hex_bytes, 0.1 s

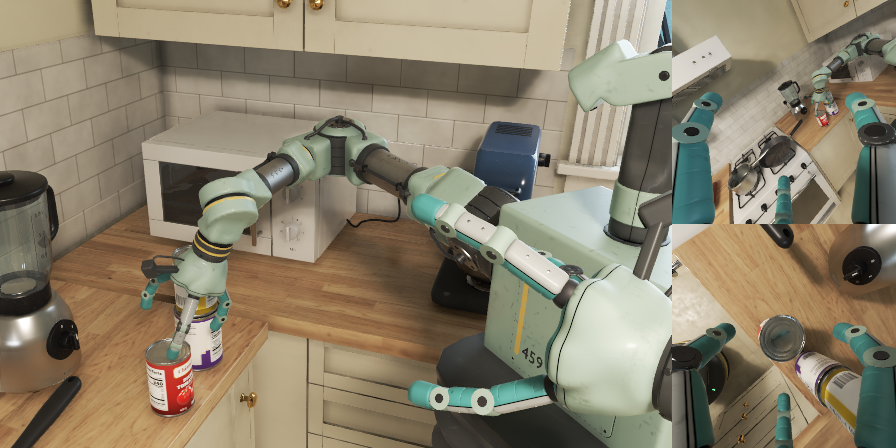R -245 601 946, -39 92 3, -7 -7 100, 120, tips 0 -68 147, 59 34 147, -59 34 147. L 99 239 431, -69 7 72, 72 1 69, 142, tips 0 82 147, 71 -41 147, -71 -41 147. Camera 761, 1 40 92, 100 -2 0

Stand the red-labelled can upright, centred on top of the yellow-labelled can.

8067FD85580080080027A800800800800800800800800800800800800800800800000800800800800800800800800800
